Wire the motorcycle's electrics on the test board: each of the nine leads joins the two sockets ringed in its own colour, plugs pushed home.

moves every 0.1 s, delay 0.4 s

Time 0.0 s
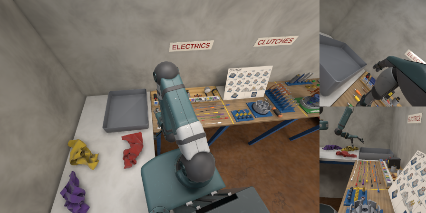C554 R497696361482588544475452584096t515488623i521606624m504606625e507580343

hold
B498500506
B492500520
B485499538
B479499553
R499499498 B476499560
B475499559
B478499553
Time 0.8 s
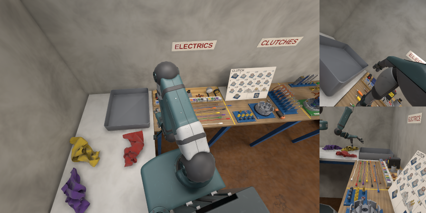C554 R497696360482588544475452584096t515488623i521606624m504606625e508580343

B484499539
B492500521
R501501502 B497500501
B495500484
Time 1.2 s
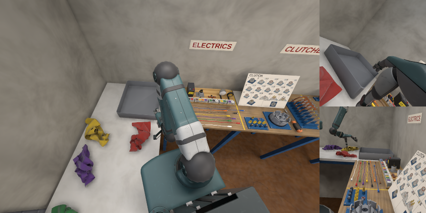C554 R496696361482588544475452584096t515488623i521606624m504606625e509580345

B490500469
R501499498 B484500456
B480501445
R501500500 B476501435
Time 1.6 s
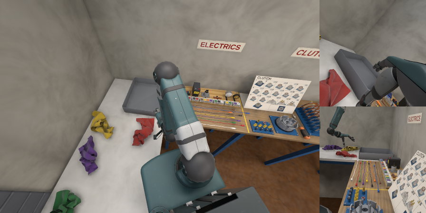C554 R497696361482588544475452584096t515488623i521606624m504606625e507580342

B474502430
B473502427
R501499499 B474502428
R500500500500500500500 B475502432
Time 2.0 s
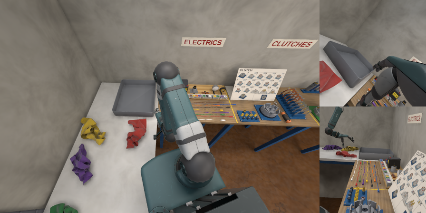C554 R497696361482588545475452584096t515488623i521606624m504606625e505580343

R500500501 B477501438
B480501448
B484501458
R499500500 B490500471
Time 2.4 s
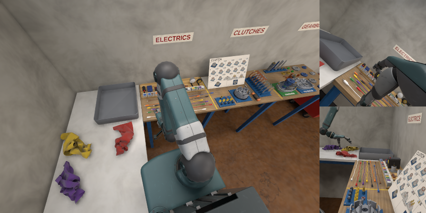C554 R497696361482588545476452584096t515488623i521606624m504606625e505580343

B496500487
B501500491
R499500500 B507500482
R500500500 B513500466
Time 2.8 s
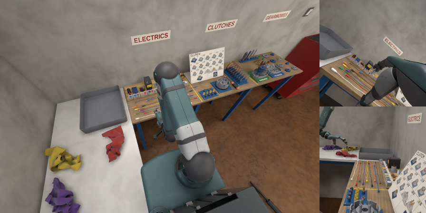C554 R497696361482588545476452584096t515488623i521606624m504606625e506580343

R501501502 B519499450
B523499439
B525499433
B526499431
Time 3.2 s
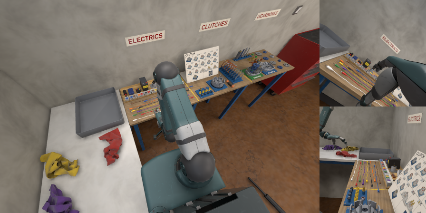C554 R497695361482588545475452584096t515488623i521606624m504606625e507580342

B526499432
B523499438
B519499448
B514499462
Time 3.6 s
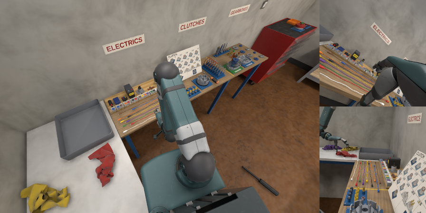C554 R497696361482588545476452584096t515488623i521606624m504606625e506580341

B508500479
R500499499
hold
hold
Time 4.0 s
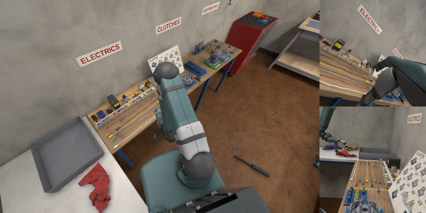C554 R497696361482588544476452584096t515488623i521606624m504606625e506580341

R500500500
hold
hold
hold
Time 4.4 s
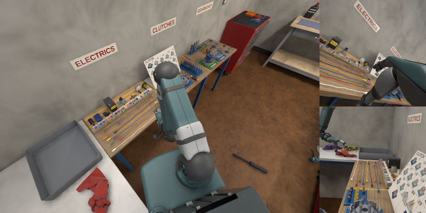C554 R497695361482588545476452584096t515488623i521606624m504606625e508580343

Rm500499500
Ri498500500m500488501
Ri496500500m500457488
Ri495500500m501442464
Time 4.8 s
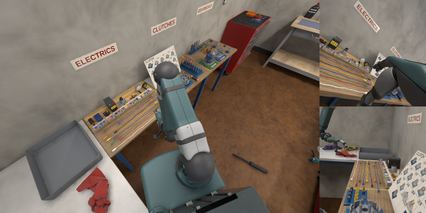C554 R497696361482588545475452584096t515488623i521606624m504606625e507580343

Rm502454454
Ri498500500m502478464
hold
Rm501498493
Rm500500495
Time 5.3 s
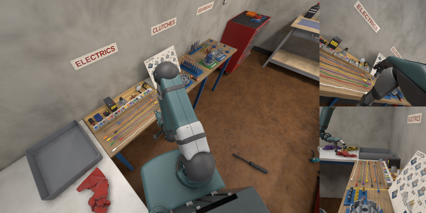C554 R497696361482588545475452584082t515488623i518606624m504565614e507580343

R499503506500500499500t500510501i499489501
R497510518499500497500t500512501
R496515529499499495500t500514501i500487501
R495517536499499494500t500510497i500488491
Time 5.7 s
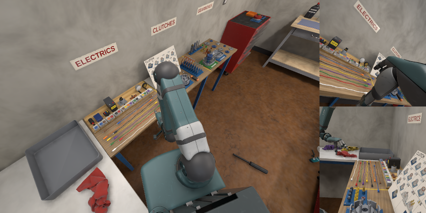C554 R497696361482588545475452584072t515488623i516605624m506543578e507580343

R495518541499499493500t500511490i500487486
R495517546499499493500t501513483i501489483
R496514550498499492500i501491489
R496511554498498491500t501511490i502490495
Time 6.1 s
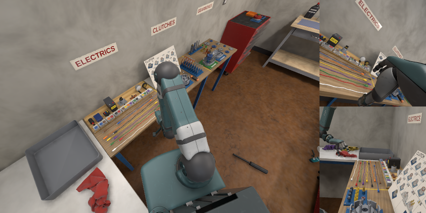C554 R496699368485589544473454585055t515499624i515594625m506544574e508580343

R497508557498498491500t500511496i501490499
R498504560498498491500t500510498i501489500
R500499562498498491500t501510499i501495500
R501493562497497491500t501506500i501495500
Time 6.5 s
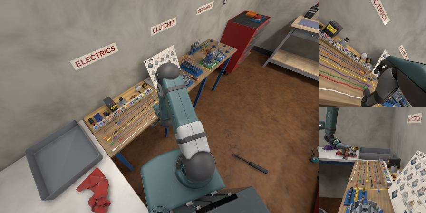C554 R494707388494591541467459585031t517514610i516577609m506544574e510582345

R503487561497497490500t501505500
R505482560497497490500t500496500i500498499
R507477557497497491500t500505497i502489495m500500498
R508473553498496491500t500501500i500498500m500499500
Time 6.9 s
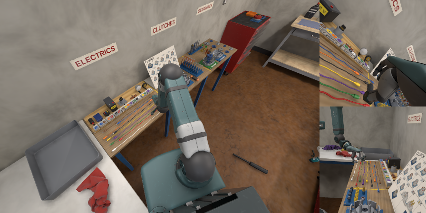C554 R494710414505592538459467585014t517526606i517566608m506544574e513585346

R510469548498496491500t501509497i501492497m500500498
R511467542497496492500t500499502i498505503m500500501
R512465536497497493500i499505502
R512465530497497493500
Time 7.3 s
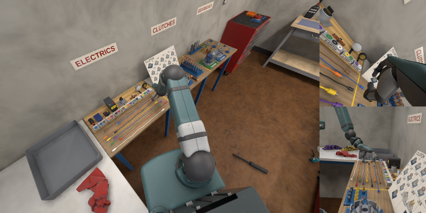C554 R497702439517593534451478584010t517528606i518562606m506544574e516587348

R511466525498497494500
R511469520498497495500
R509477514499498496500
R505489506
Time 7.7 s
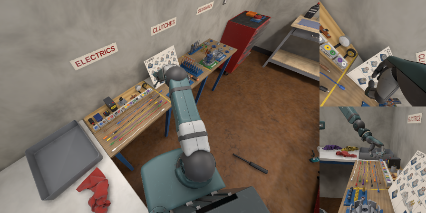C554 R502688458527591531444489582005t518532606i518561607m506543574e519590350

hold
R500499500500500500500
hold
hold
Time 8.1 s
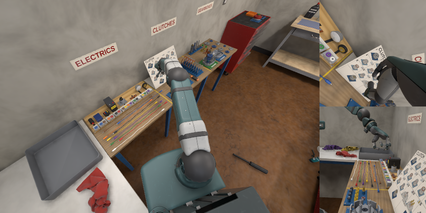C554 R507675467533590529440496580008t517531607i518563608m506544574e521592350

R500502500
R500505500e500506500
R500511500e500511500
R500516500e500516500
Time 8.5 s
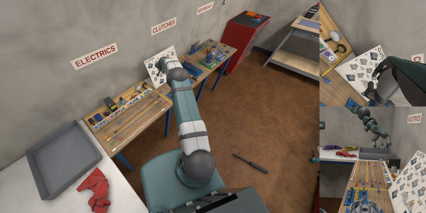C554 R507674467533590529440497580008t517531607i518563608m506544574e521592350

R500521500e500520500
R500526500e500524501
R500524500e500523501
R500522500e500522500
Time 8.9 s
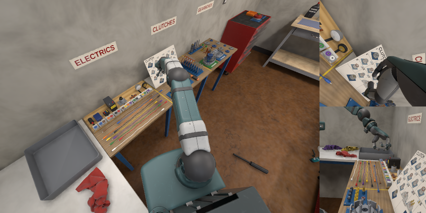C554 R507675467533590529440497580008t517531607i518563608m506544574e521592351

R500521500e500521500
R500519500e500519500
R500518500e500518500
R500518499e500518500
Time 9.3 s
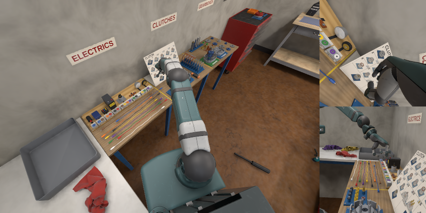C554 R507676467533590529440496580008t517531607i518563608m506544574e521593351

R500521499e500521500
R500521500e500522500
R500522500e500523500
R500522500e500522500
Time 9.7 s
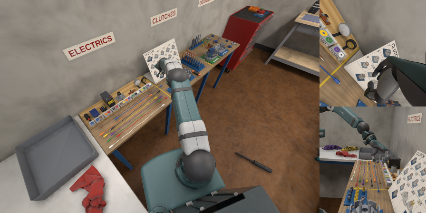C554 R507677467533590529440496580008t517531607i518563608m506544574e521593351

R500521500e500522500
R500522500e500522500
R500521500e500522500
R500519500e500520500
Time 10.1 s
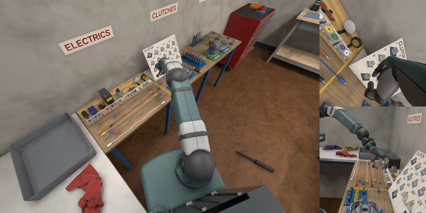C554 R507676467533590529440496580008t517531607i518563608m506544574e521593351

R500514500e500517499
R501508500e500511500
R501503500
R500500500
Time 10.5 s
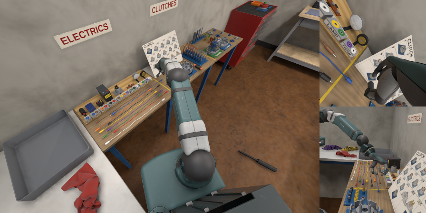C554 R507676467533590529440497580008t517531607i518563608m506544574e521593351

hold
hold
hold
R500511500
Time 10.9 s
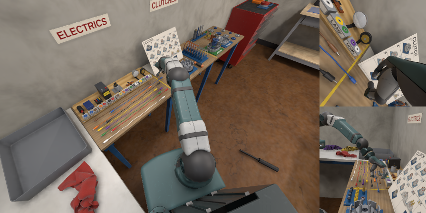C554 R507674467533590529440496580008t517531607i518563608m506544574e521592350

R499522500
R498529501
R498531500
R499528500
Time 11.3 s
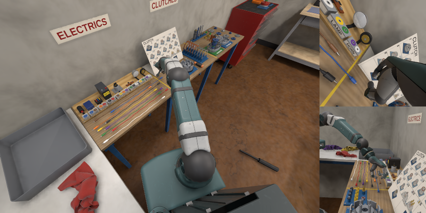C554 R507675467533590529440496580008t517531607i518563608m506544574e521592350

R500524500
R500519500
R500513500
R499507500
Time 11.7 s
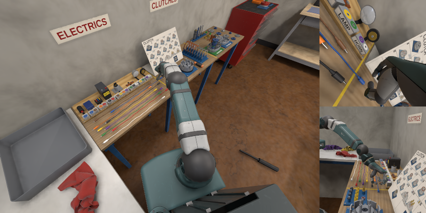C554 R506686467533590529440497580008t517531607i518563608m506544574e520600352

hold
R500501500
hold
hold
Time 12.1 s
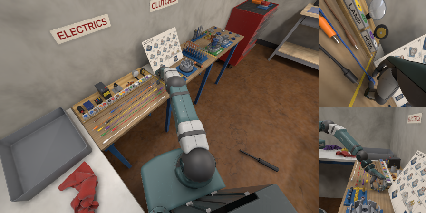C554 R506694467533590529440497580008t517531607i518563608m506544574e520606353

hold
Rt500505500i500495500
hold
Ri500495500
Ri500495500
Rt501500498i501497498
Rt501508494i502490493m500500498
